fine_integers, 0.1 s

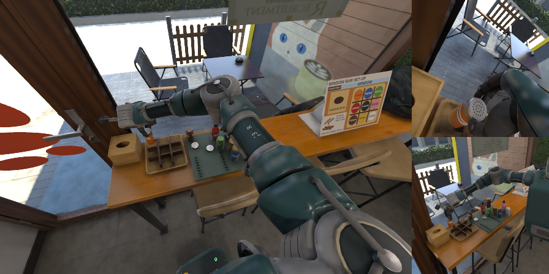R 684 13 1072, 3 -1 -100, 94 -34 3, 32, tips 15 24 124, 23 72 125, 7 71 125, -11 43 56, -22 42 51. Base. Head -25 50. Camera 126 -34 1612, 58 -27 -77, -42 -91 0
68418,1295,107218,25502,17914,210,3244,1486,2383,12407,2334,7188,12526,656,7065,12543,-1050,4321,5573,-2203,4183,5105,0,0,0,-4326,8710

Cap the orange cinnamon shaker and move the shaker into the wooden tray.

68290,1316,105056,25447,17887,256,1744,1694,4492,11809,2173,5885,12219,646,6250,12316,-1025,4289,5573,-2132,4097,5170,-4,4,-3,-4327,8708
